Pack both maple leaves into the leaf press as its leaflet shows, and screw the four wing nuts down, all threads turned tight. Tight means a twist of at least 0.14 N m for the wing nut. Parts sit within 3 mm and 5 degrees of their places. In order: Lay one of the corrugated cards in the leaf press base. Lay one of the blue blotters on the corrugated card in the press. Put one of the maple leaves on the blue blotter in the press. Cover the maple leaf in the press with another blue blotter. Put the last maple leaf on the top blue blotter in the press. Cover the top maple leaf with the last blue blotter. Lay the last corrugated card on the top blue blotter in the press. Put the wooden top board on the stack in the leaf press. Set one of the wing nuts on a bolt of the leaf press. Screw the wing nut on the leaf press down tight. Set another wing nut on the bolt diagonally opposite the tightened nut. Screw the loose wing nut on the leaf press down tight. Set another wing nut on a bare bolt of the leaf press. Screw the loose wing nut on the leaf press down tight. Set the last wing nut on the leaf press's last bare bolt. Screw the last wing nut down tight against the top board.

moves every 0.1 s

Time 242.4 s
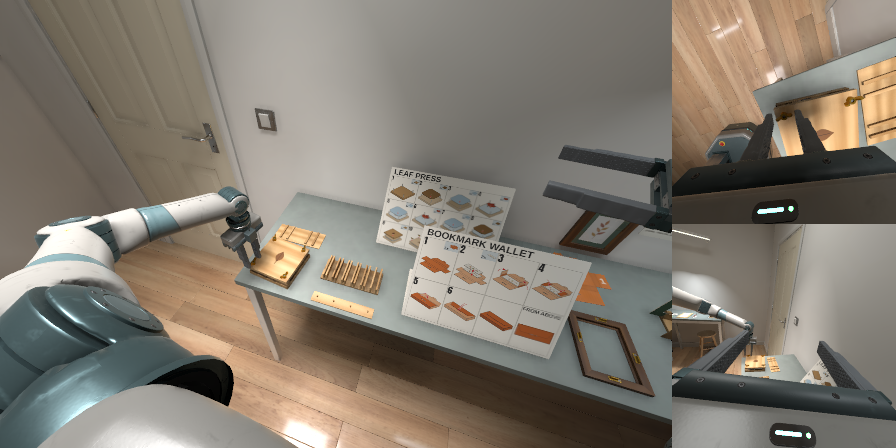C544 R592565351422510562562499578128e621618254 L428693401501600500542500591040e382597334

L500498499500434500500
L500498498499433501500
L500499498499433500500
L501499499500433500500
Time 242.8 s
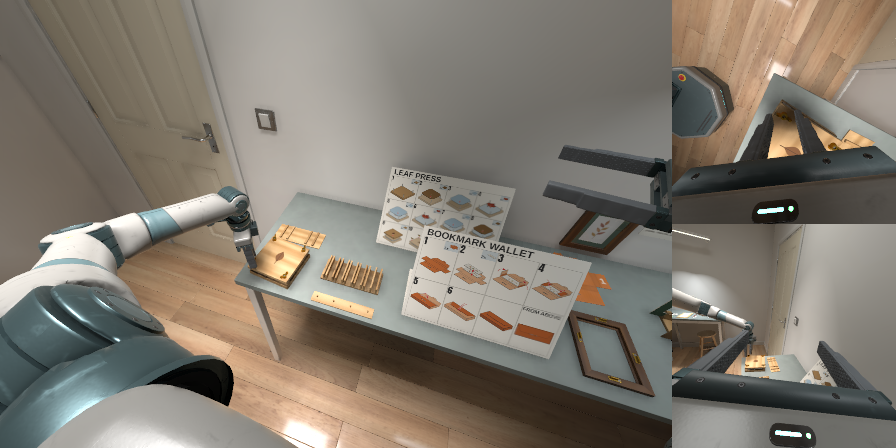C544 R592565351422510562562499578128e621618254 L428693401500600500462500592040e383600332

L500499499500433500500
L500498499500434501500
L500498498499434500500
L500499498500434500500
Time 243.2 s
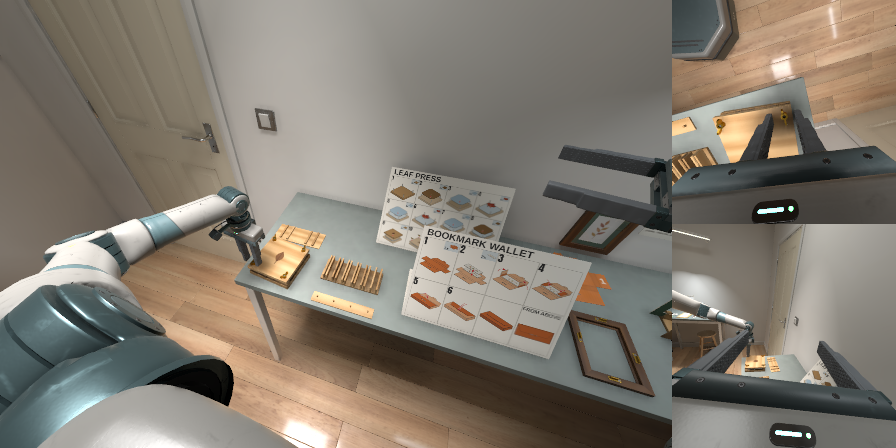C544 R592565351422510562562499578128e621618254 L428693401500600500410500544040e384604331

L500499498500433500500
L501499499500433500500e507513497
L500499499500433500500
L500498499500433500500
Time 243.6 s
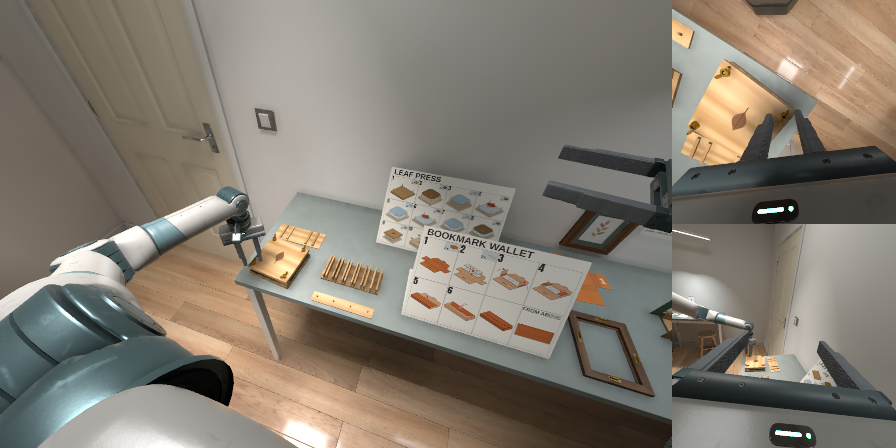C544 R592565351422510562562499578128e621618254 L428693401501600500407501464040e385609328

L500499498500433500500
L500498498499434500500
L501499498499434500500
L501498499500433501500
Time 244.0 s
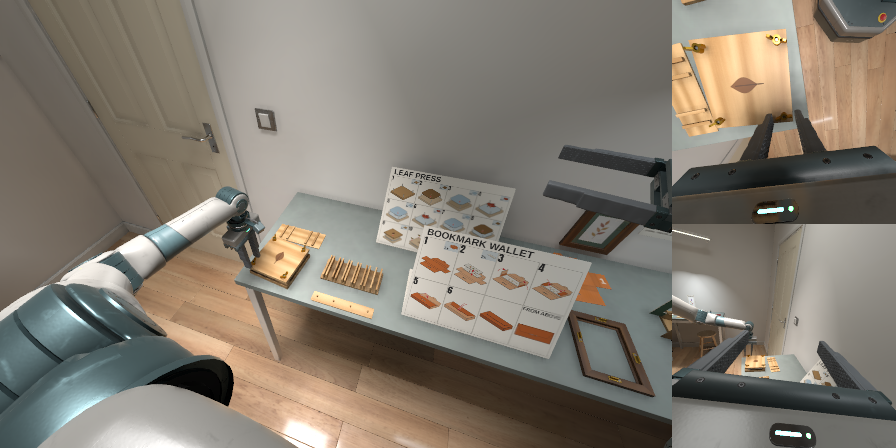C544 R592565351422510562562499578128e621618254 L428692401501600500462500407040e388615326

L500499499500433501500
L500499498500433501500
L500499498500437500500
L500499498500456500500
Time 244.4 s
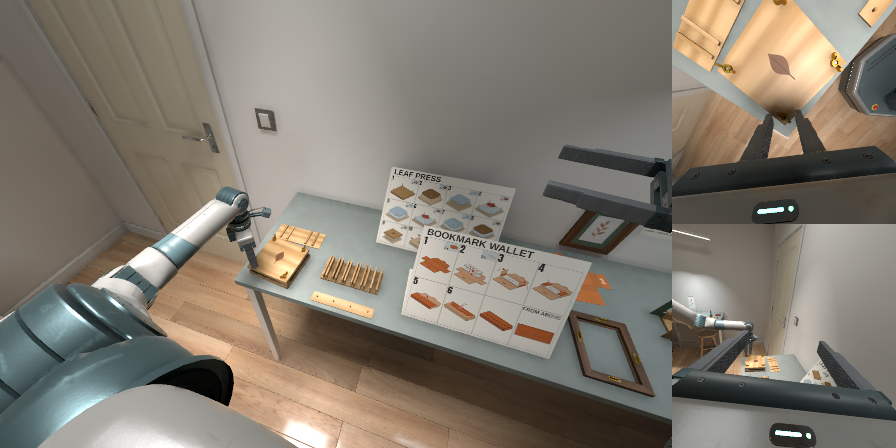C544 R592565351422510562562499578128e621618254 L428692401501600500551500414040e394623323

hold
hold
L501499499500499501460
hold
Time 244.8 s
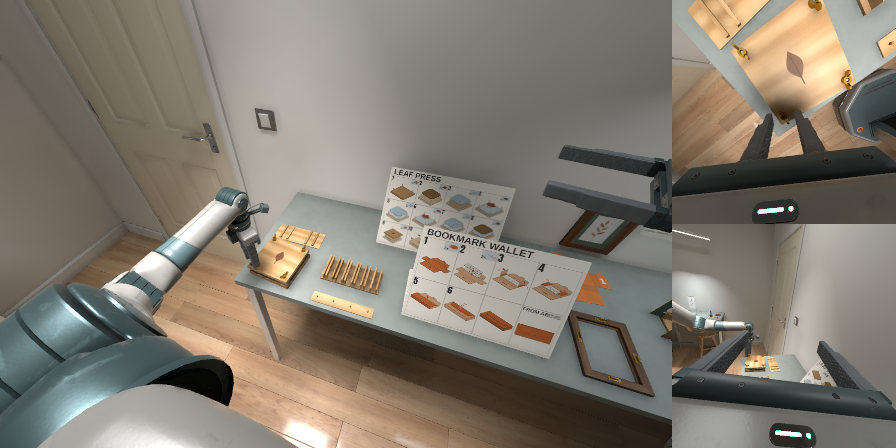C544 R592565351422510562562499578128e621618254 L428693401500600500567500425035e396625322

hold
hold
L500498498500504500500
L500498498500523500500
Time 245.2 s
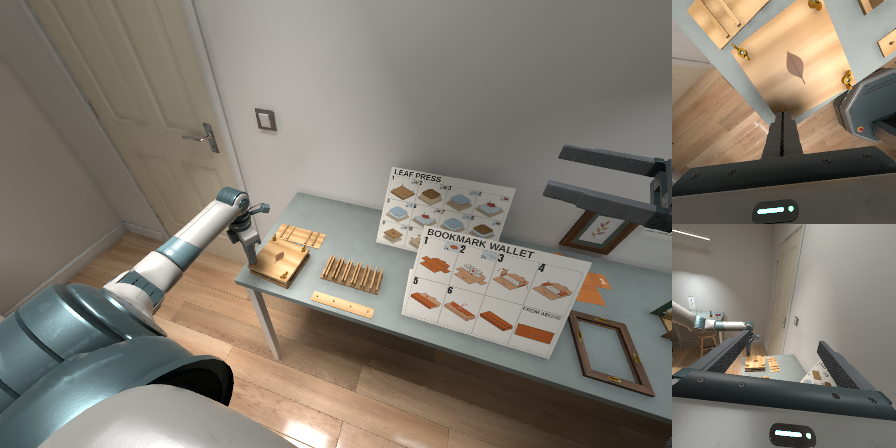C544 R592565351422510562562499578128e621618254 L428693401500600500566500425002e396625322

L500499498500545500500e488483508
L500499498500560500500
L500499499500565499500
L500499499500566500500
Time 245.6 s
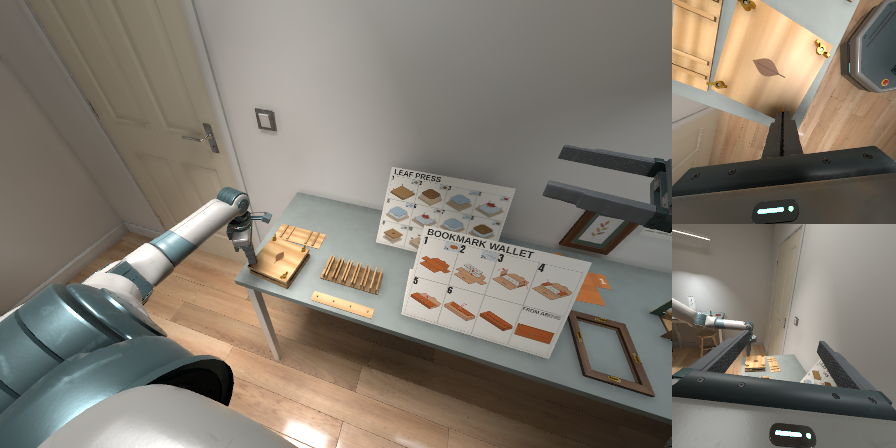C544 R592565351422510562562499578128e621618254 L428693401500600500508500400002e391619325

L500499499500566500500
L500499499500567500500
L500499499500567500500
L500499499500567499500
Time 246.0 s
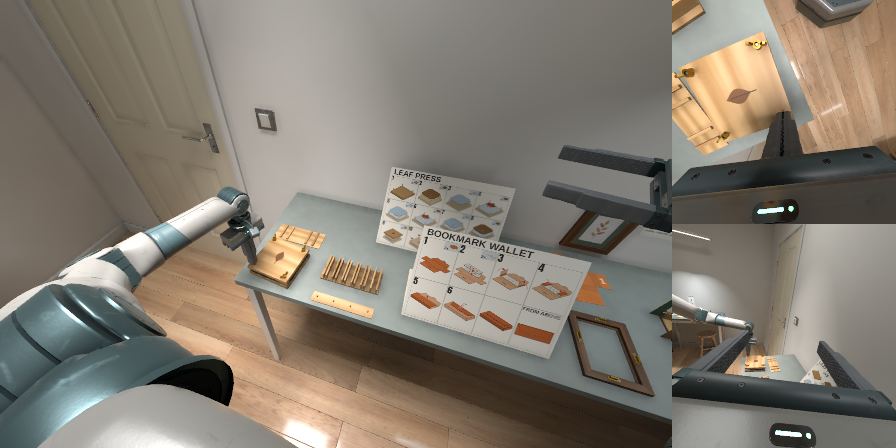C544 R592565351422510562562499578128e621618254 L428693401500600500433500426002e387612328

L500499499500566499500
L500499499500566500500
L500499499500567500500
L500499499500567500500
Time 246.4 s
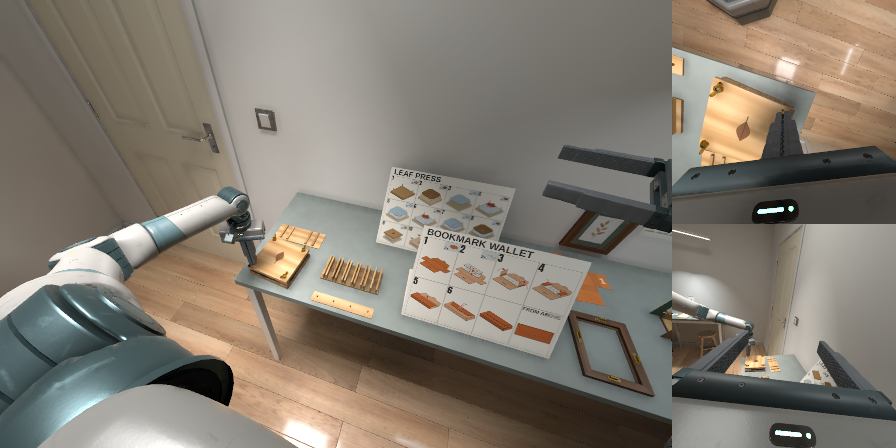C544 R592565351422510562562499578128e621618254 L428693401500600500400500499002e385606330

L500499499500567500500
L501499499501567500500
L501499499501567500500
L501499499500566500500
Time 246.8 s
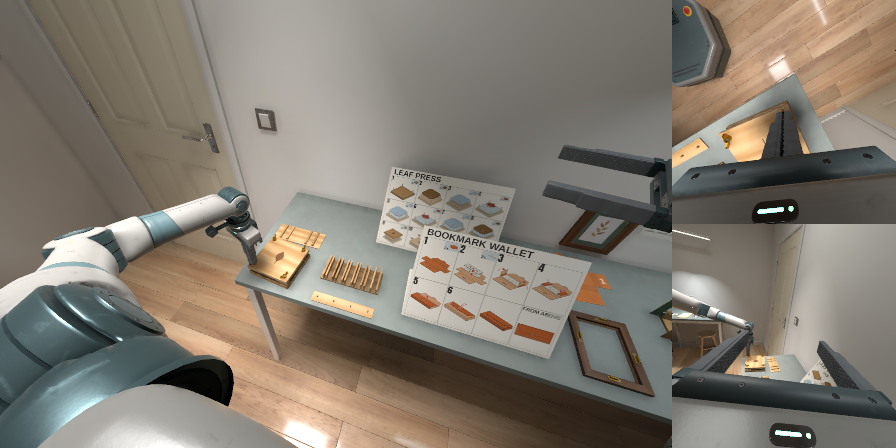C544 R592565351422510562562499578128e621618254 L428693401500600500431500573002e383602332

L501499499500566500500
L501499499500567499500
L501499499501567499500
L501499499501567500500
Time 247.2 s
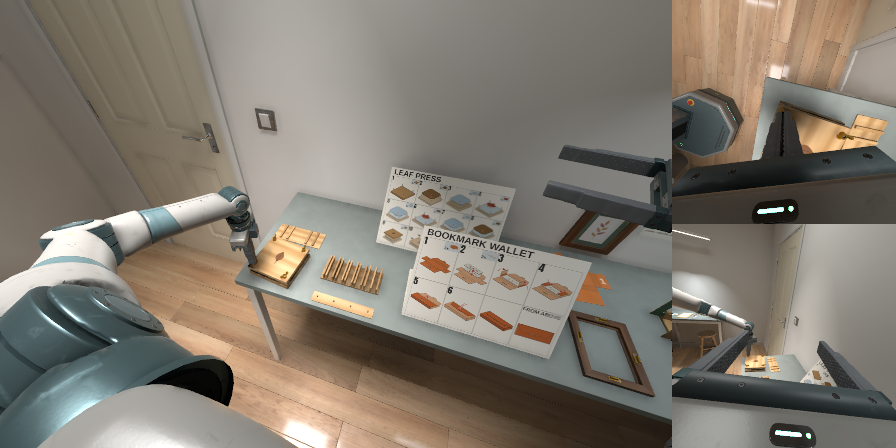C544 R592565351422510562562499578128e621618254 L428693401500600500506500600002e383598334

L501499499501567500500
L501499499500567499500
L501499499500567499500
L501499499500567499500
